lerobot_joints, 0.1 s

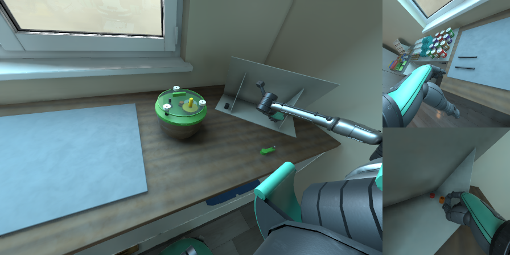R joints 122 104 -127 99 27 -79 135, 372 -717 39, 33 -35 -88, -44 -88 18, 0, tips 33 78 95, 29 110 122, 5 40 64, -10 38 59, -22 38 54. L joints 13 54 38 135 49 -115 38, 389 428 212, 0 0 -100, -86 -51 0, 96, tips 15 12 123, 21 -106 124, 4 -106 125, -13 -107 122, -28 -104 102. Torso joints 181. Base. Head -35 35. Camera 161 -50 448, 54 -47 -70, -56 -82 12
{"right_j1.pos": 121.8, "right_j2.pos": 104.1, "right_j3.pos": -126.6, "right_j4.pos": 99.1, "right_j5.pos": 27.1, "right_j6.pos": -79.0, "right_j7.pos": 135.2, "right_grip.pos": 0, "right_thumb_x.pos": 33.1, "right_thumb_y.pos": 78.3, "right_thumb_z.pos": 94.6, "right_index_x.pos": 28.8, "right_index_y.pos": 109.8, "right_index_z.pos": 121.5, "right_middle_x.pos": 5.4, "right_middle_y.pos": 40.5, "right_middle_z.pos": 63.8, "right_ring_x.pos": -10.0, "right_ring_y.pos": 38.1, "right_ring_z.pos": 58.7, "right_little_x.pos": -22.4, "right_little_y.pos": 37.9, "right_little_z.pos": 54.2, "left_j1.pos": 12.7, "left_j2.pos": 53.8, "left_j3.pos": 37.8, "left_j4.pos": 134.8, "left_j5.pos": 49.4, "left_j6.pos": -115.4, "left_j7.pos": 37.5, "left_grip.pos": 100, "left_thumb_x.pos": 15.1, "left_thumb_y.pos": 12.0, "left_thumb_z.pos": 123.1, "left_index_x.pos": 21.1, "left_index_y.pos": -105.7, "left_index_z.pos": 124.2, "left_middle_x.pos": 4.0, "left_middle_y.pos": -106.2, "left_middle_z.pos": 125.3, "left_ring_x.pos": -12.5, "left_ring_y.pos": -106.9, "left_ring_z.pos": 121.5, "left_little_x.pos": -28.1, "left_little_y.pos": -104.4, "left_little_z.pos": 102.2, "t1.pos": 180.9, "forward.pos": 0.0, "left.pos": 0.0, "turn_left.pos": 0.0, "pan.pos": -34.6, "tilt.pos": 34.9}

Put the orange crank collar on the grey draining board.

{"right_j1.pos": 116.6, "right_j2.pos": 97.8, "right_j3.pos": -124.8, "right_j4.pos": 91.9, "right_j5.pos": 31.4, "right_j6.pos": -78.1, "right_j7.pos": 139.1, "right_grip.pos": 0, "right_thumb_x.pos": 33.1, "right_thumb_y.pos": 78.2, "right_thumb_z.pos": 94.6, "right_index_x.pos": 29.3, "right_index_y.pos": 110.4, "right_index_z.pos": 121.0, "right_middle_x.pos": 5.4, "right_middle_y.pos": 40.5, "right_middle_z.pos": 63.7, "right_ring_x.pos": -10.0, "right_ring_y.pos": 38.1, "right_ring_z.pos": 58.6, "right_little_x.pos": -22.2, "right_little_y.pos": 37.9, "right_little_z.pos": 54.2, "left_j1.pos": 12.6, "left_j2.pos": 53.8, "left_j3.pos": 37.7, "left_j4.pos": 134.8, "left_j5.pos": 49.3, "left_j6.pos": -115.4, "left_j7.pos": 37.5, "left_grip.pos": 100, "left_thumb_x.pos": 15.1, "left_thumb_y.pos": 12.0, "left_thumb_z.pos": 123.1, "left_index_x.pos": 21.1, "left_index_y.pos": -105.7, "left_index_z.pos": 124.2, "left_middle_x.pos": 4.0, "left_middle_y.pos": -106.2, "left_middle_z.pos": 125.3, "left_ring_x.pos": -12.5, "left_ring_y.pos": -106.9, "left_ring_z.pos": 121.5, "left_little_x.pos": -28.1, "left_little_y.pos": -104.4, "left_little_z.pos": 102.2, "t1.pos": 181.2, "forward.pos": 0.0, "left.pos": 0.0, "turn_left.pos": 0.0, "pan.pos": -34.7, "tilt.pos": 34.9}
